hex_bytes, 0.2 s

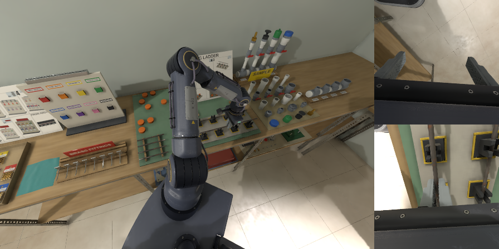R 244 665 467, 0 100 0, -29 0 96, 7. L -463 482 -263, 0 100 0, -41 0 -91, 110. Base. Head -66 54. Camera 745, 0 81 58, 100 0 0

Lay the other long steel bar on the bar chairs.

8037FC86D800800800FFE800800800800800800000800800800800800
